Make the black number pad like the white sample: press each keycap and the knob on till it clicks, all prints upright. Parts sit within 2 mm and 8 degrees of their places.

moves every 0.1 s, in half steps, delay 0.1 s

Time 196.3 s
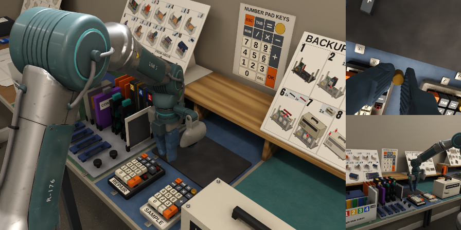C534 R495660428505600496570493429014e461545358

R466510480
R489506492
R496500496
hold
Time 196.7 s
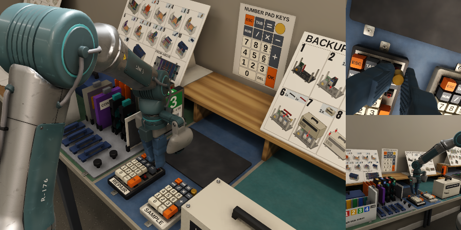C534 R491662425505600495570493429014e459544357

hold
R499500499
R499502499
R499508499
R499512499
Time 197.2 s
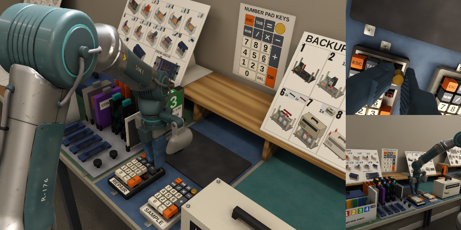C534 R491663426505600495570493429014e459544357

R499512499
R501506499500500500510
R499502499501502501504
R499498499
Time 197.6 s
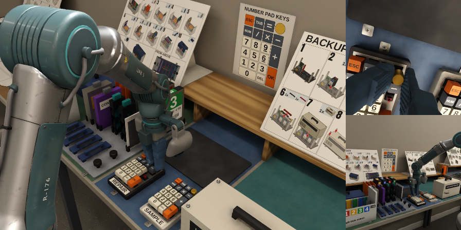C534 R491665426505600495570493428021e459545358

hold
hold
hold
hold
hold
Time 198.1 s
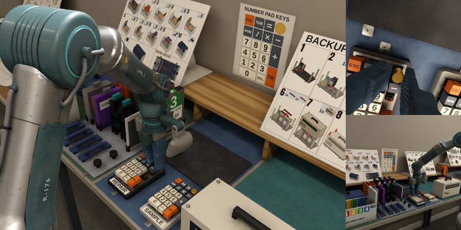C534 R491665426504600495569493428018e459545358

R499484499504500501500
R499472501506500503500
R492474506507500504500
R486490511504500504500
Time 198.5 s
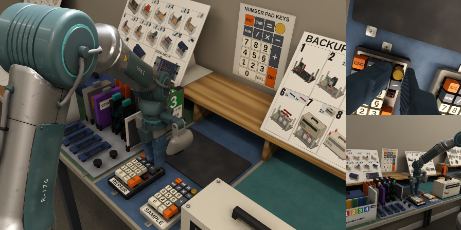C534 R490662426503600498569497428018e459543356

R487502510
R494508506
R499516499
R501522496
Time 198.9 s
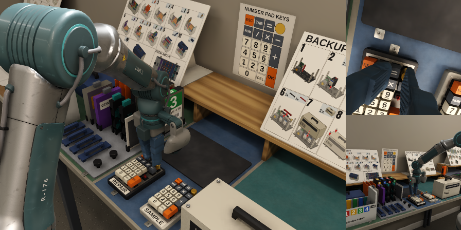C534 R488663428502600499569498428018e459544357

R501524496
hold
hold
R501506496
R501490499499502501503
